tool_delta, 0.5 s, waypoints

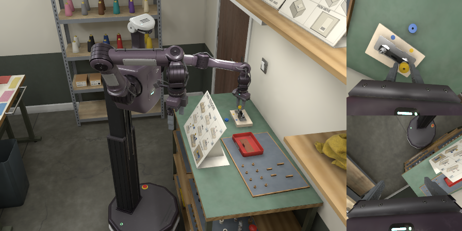R 6 741 1105, 0 100 0, 36 0 93, 110. L 451 1152 1865, 0 100 0, -60 0 80, 33. Base. Camera 1238, -1 55 84, 100 1 0

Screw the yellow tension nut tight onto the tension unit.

R500500500500500500500 L500499500500500490488 B500500500
